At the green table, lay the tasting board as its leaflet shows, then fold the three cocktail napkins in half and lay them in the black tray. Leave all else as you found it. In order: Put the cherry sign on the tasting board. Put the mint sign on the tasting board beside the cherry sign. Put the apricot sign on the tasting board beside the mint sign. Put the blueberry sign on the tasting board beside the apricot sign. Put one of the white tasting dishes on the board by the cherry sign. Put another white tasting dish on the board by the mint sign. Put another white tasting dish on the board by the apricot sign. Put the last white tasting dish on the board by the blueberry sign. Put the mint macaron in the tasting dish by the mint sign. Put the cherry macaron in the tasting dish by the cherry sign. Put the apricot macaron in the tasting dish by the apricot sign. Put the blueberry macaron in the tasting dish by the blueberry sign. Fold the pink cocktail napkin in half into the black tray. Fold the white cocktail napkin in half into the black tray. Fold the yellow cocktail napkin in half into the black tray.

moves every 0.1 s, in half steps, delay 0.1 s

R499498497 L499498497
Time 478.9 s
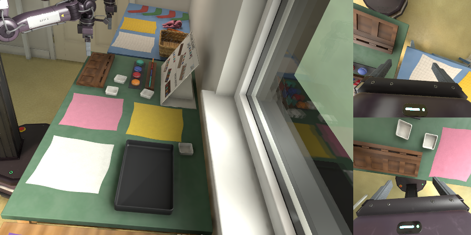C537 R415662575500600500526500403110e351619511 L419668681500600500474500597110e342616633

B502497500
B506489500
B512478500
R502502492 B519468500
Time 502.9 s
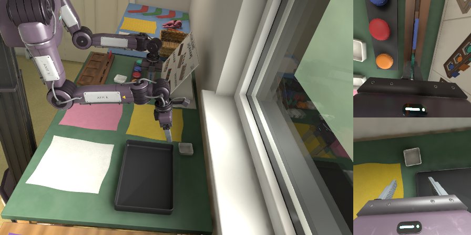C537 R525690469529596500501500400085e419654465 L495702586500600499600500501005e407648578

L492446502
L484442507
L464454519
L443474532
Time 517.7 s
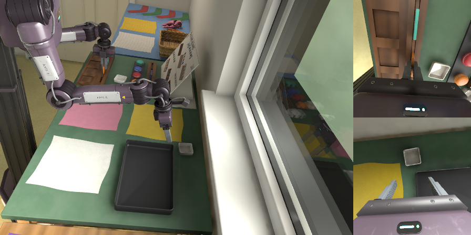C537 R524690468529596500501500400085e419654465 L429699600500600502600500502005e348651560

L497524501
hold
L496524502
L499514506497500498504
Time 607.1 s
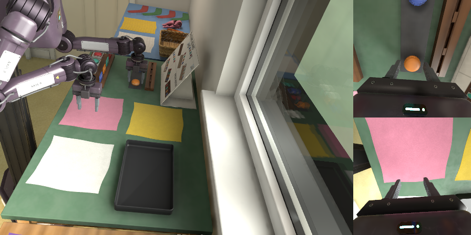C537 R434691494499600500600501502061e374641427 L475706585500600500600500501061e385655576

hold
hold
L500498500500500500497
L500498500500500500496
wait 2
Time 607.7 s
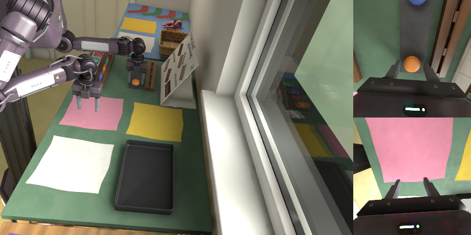C537 R434691494499600500600501502061e374641427 L475706585500600500600500501061e385655576

L497500501500500500497
hold
L497498501500500500497
hold
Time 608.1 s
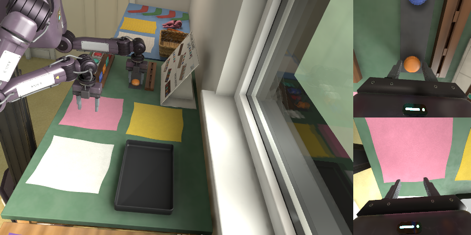C537 R434691494499600500600501502061e374641427 L475706585500600500600500501051e385655576

L498498499500500500497
hold
L498500499500500500497
hold
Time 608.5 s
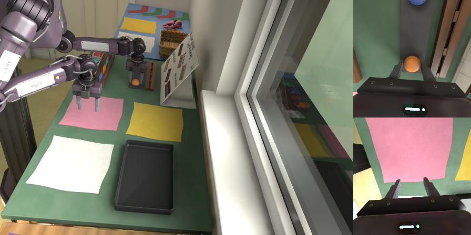C537 R434691494499600500600501502061e374641427 L475706585500600500600500501048e385655576

L499498502500500500497
hold
hold
hold
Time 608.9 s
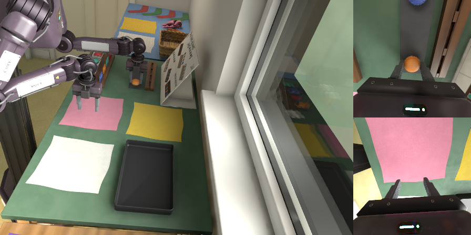C537 R434691494499600500600501502061e374641427 L475706585500600500600500501043e386655576

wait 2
L498482499
L498464499
L497450501
L493444501
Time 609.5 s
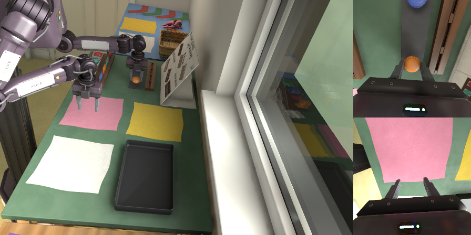C537 R434691494499600500600501502061e374641427 L475701585500600500600500501043e386655576

L479444504
L460452510
L444472514e456504512
L434490515
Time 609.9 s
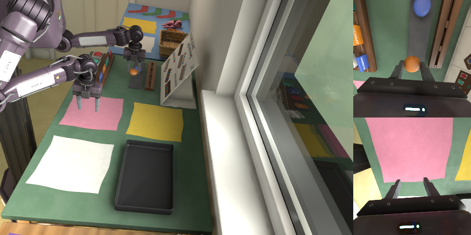C537 R434691494499600500600501502061e374641427 L468690587500600500600500501043e380656578

L429498515500500500500
L429500515
L429500515
L430498518
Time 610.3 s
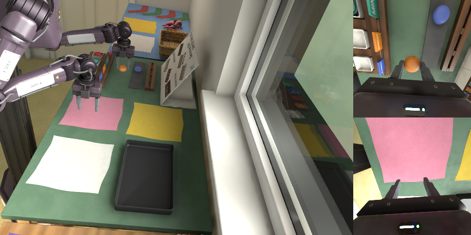C537 R434691494499600500600501502061e374641428 L452689590501600500600499501043e365656577

L430498518
L431500516
L429500515
L429500515
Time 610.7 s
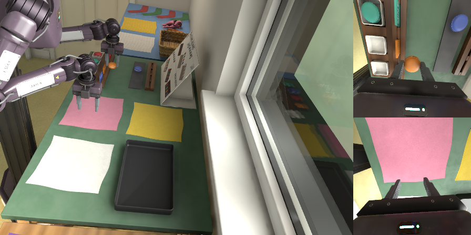C537 R434691494499600500600501502061e374641428 L439689593501600500600499501043e355654575

L429500515
L431500516
L431500516e447474468
L431500516e450472463
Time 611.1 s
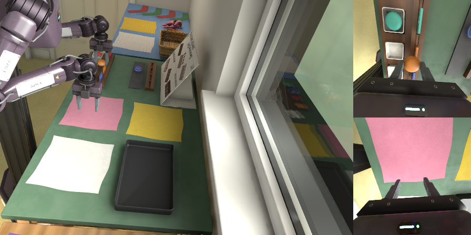C537 R434691494499600500600501502061e374641428 L424689597500600500600500501043e342650568

L434510515
L443524511
L464540507
L486548504
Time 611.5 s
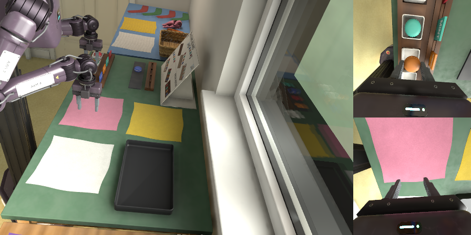C537 R434691494499600500600500502061e374641428 L411695600500600500600500501043e333643555

L497544501
L500532500
L500516500e500502504
L500504500e499502506
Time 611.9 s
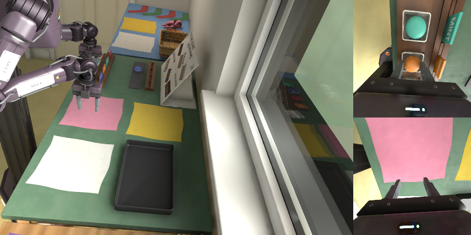C537 R434691494499600500600501502061e374641428 L410702600500600500600500501043e334643553

Le500500504
hold
hold
L498500499
hold
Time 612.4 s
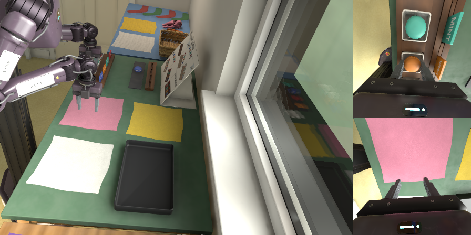C537 R434691494499600500600501502061e374641428 L410702600500600500600500501043e334643554

L498500499500500500514
hold
hold
hold
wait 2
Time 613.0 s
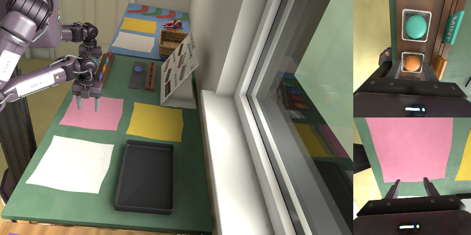C537 R434691494499600500600501502061e374641428 L410702600500600500600500501057e334643554

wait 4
L499500502
hold
L500500500
hold
hold
L500482500
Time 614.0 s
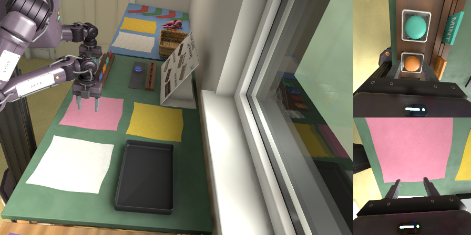C537 R434691494499600500600501502061e374641428 L411702600500600500600500501057e334643554

L500462500500500500503
L509452505
L523454508
L544470516
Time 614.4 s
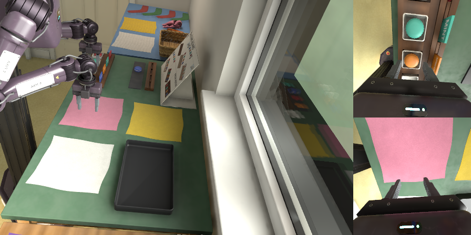C537 R434691494499600500600501502061e374641428 L412694601500600500600500501057e334645559

L561488523
L569496525
L571498524
L570500523
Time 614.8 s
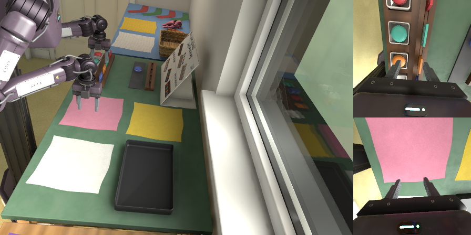C537 R434691494499600500600501502061e374641428 L424692605500600500600500501060e344651566

L569498525
L569498525
L570498523
L570498523e566506533
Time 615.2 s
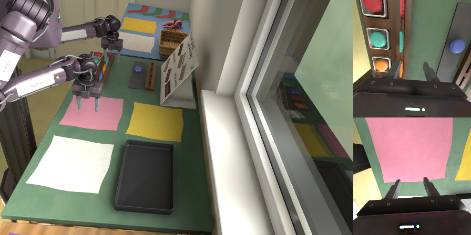C537 R434691494499600500600501502061e374641428 L441692611500600500600500501060e364656575

L569498525e566502533
L569498525
L568498522
L569498525
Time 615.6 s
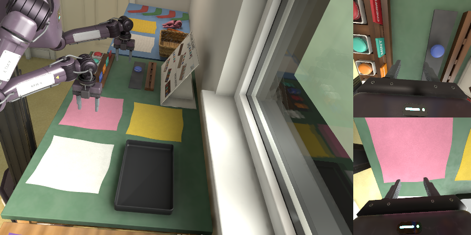C537 R434691494499600500600501502061e374641428 L457692617500600500600500501060e379656582

L567502524
L562514521
L552530518
L531546511
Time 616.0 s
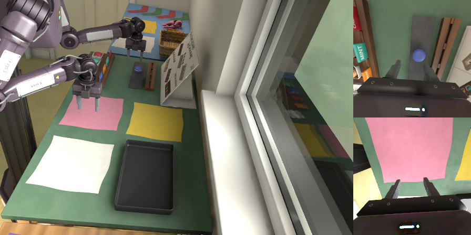C537 R434691494499600500600501502061e374641427 L470693621499600500600501501060e389654585

L510552503
L500546500
L498534499
L498518499
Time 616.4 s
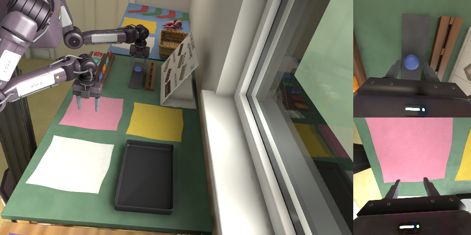C537 R434691494499600500600501502061e374641427 L474705623500600500600500501060e393653584

hold
hold
hold
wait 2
L497496498
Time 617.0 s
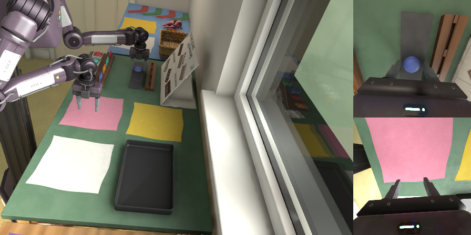C537 R434691494499600500600501502061e374641427 L474706623500600500600500501060e393653584

hold
L498498499
hold
hold
L498498499500500500497
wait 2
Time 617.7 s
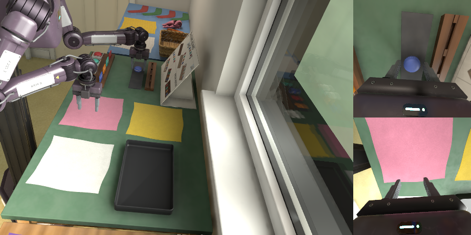C537 R434691494499600500600501502061e374641427 L474706623500600500600500501060e393653584

hold
L497500501500500500497
hold
L498498499500500500497
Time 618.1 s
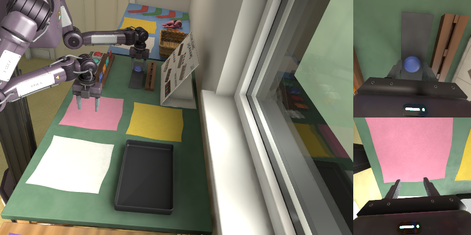C537 R434691494499600500600501502061e374641427 L474706623500600500600500501054e393653584

hold
L500498500501500498497
hold
L498498499500500500497
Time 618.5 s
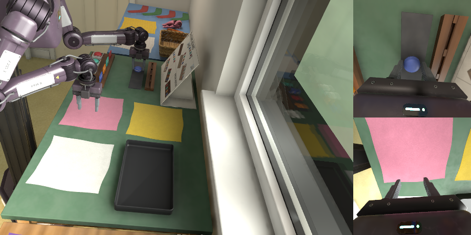C537 R434691494499600500600501502061e374641427 L474706623500600500600500501048e393653584

hold
L498498499500500500497
hold
hold
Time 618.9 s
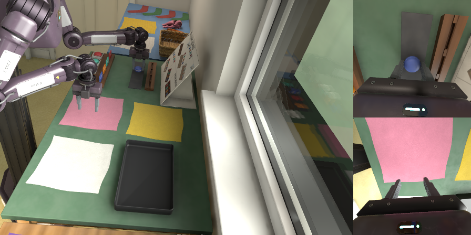C537 R434691494499600500600501502061e374641427 L474706623500600500600500501044e393653584

hold
L498482499
L498462499
L498448499
L493442496
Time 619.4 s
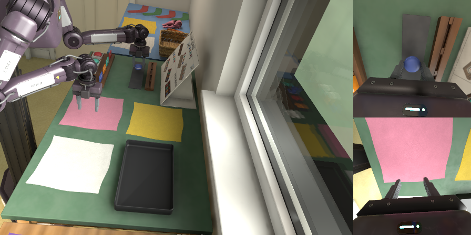C537 R434691494499600500600501502061e374641427 L474699623500600500600500501044e393653585

L480444486
L464454475
L449474464e453512494
L440490459
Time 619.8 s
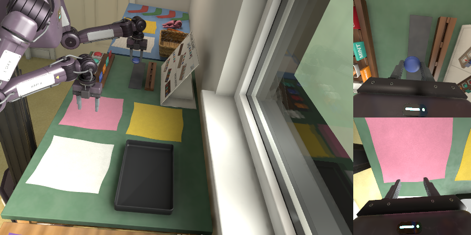C537 R434691494499600500600501502061e374641427 L469690619501600500600499501044e389654584

L438498456
L440498457
L440500457
L440500457
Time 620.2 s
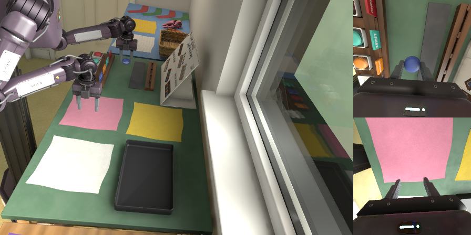C537 R434691494499600500600501502061e374641427 L456689610501600500600499501044e375656581

L439500458
L439500458
L440500457e433490492
L440498457e433486497
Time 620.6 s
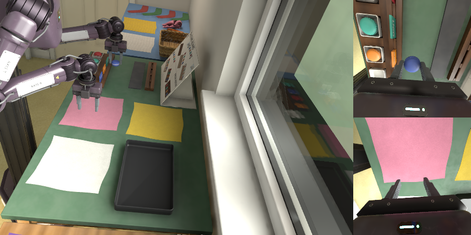C537 R434691494499600500600501502061e374641428 L441689599501600500600499501044e356655576

L439498458e432482494
L439500458e433476492
L440500457e431472496
L441500458e431468500
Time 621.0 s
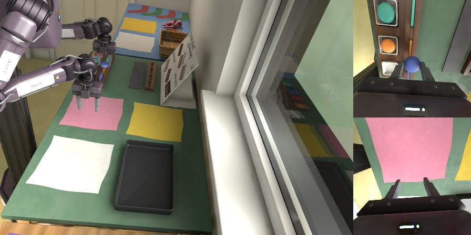C537 R434691494499600500600501502061e374641428 L429689591500600500600500501044e344651575

L440500457e431462505
L439502458e432456510
L442510460
L449522464
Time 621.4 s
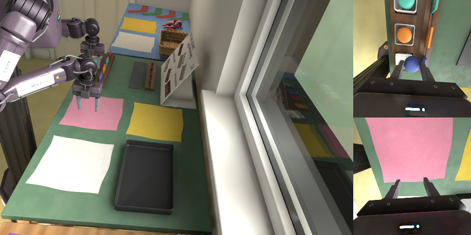C537 R434691494499600500600501502061e374641428 L416690582500600500600500501044e329643577

L469538478
L489550491
L497546498
L498534499
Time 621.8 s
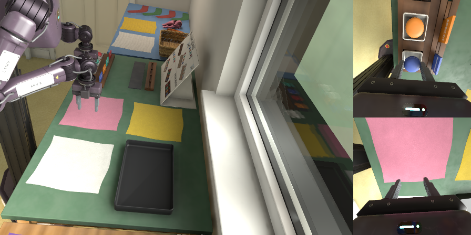C537 R434691494499600500600501502061e374641428 L411700578500600500600500501044e322637575

L498518499
hold
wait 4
L500500500
L502500501
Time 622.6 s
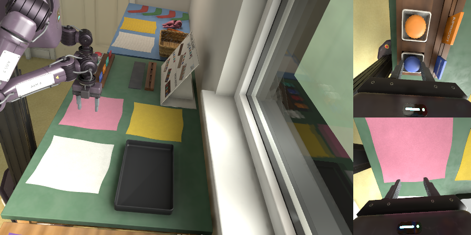C537 R434691494499600500600501502061e374641428 L411702577500600500600500501044e322637574

hold
hold
hold
L498500499500500500514
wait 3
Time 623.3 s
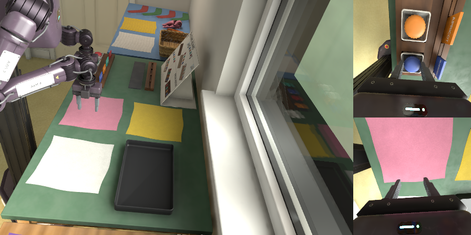C537 R434691494499600500600501502061e374641428 L411702578500600500600500501044e322637574

hold
hold
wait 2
R500504500 L499482502
R500508500 L500464500500500500503
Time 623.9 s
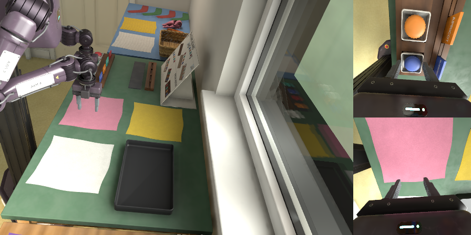C537 R434691494499600500600501502061e374641428 L411702578500600500600500501058e322637574

R498512499 L502454492
R498514499 L511452481
R501516498 L522468462
R501516498 L531486446
